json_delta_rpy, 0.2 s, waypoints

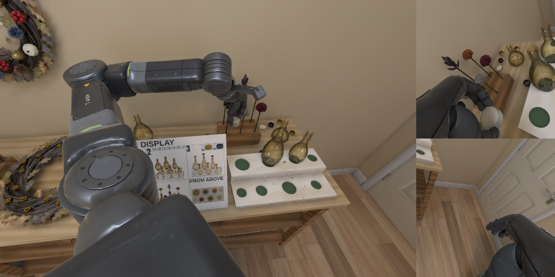R 300 -440 1085, 0 0 -100, 98 20 0, 96, tips 15 -12 123, 21 106 124, 4 106 125, -13 107 122, -28 104 102. L 392 376 1108, 1 0 -100, -95 -32 -1, 34, tips 15 -20 124, 24 -68 126, 7 -69 126, -10 -41 64, -22 -39 58. Base. Head 53 46. Camera 38 64 1482, 42 56 -72, 79 -61 0

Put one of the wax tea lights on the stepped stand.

{"right": {"position": {"x": 0.7, "y": -0.1, "z": -0.3}, "rotation": {"roll": 0.1, "pitch": 0.1, "yaw": 0.0}, "thumb": {"thumb_x": -0.2, "thumb_y": 0.1, "thumb_z": 0.0}, "index": {"index_x": 0.1, "index_y": 0.0, "index_z": 0.0}, "ring": {"ring_x": 0.0, "ring_y": -0.1, "ring_z": 0.0}, "little": {"little_x": 0.0, "little_y": -0.1, "little_z": 0.0}}, "left": {"position": {"x": -31.9, "y": -101.0, "z": -5.0}, "rotation": {"roll": -0.2, "pitch": 0.6, "yaw": -4.0}, "grip": 0.19, "thumb": {"thumb_x": 0.1, "thumb_y": -2.6, "thumb_z": -0.4}, "index": {"index_x": -0.3, "index_y": 1.8, "index_z": -0.3}, "middle": {"middle_x": -0.4, "middle_y": 1.5, "middle_z": -0.7}, "ring": {"ring_x": 0.0, "ring_y": 0.0, "ring_z": 0.1}, "little": {"little_x": 0.5, "little_y": 0.0, "little_z": -0.8}}, "base": {"forward": 0.0, "left": -0.2, "turn_left": 0.0}, "head": {"pan": -0.9, "tilt": -0.1}}
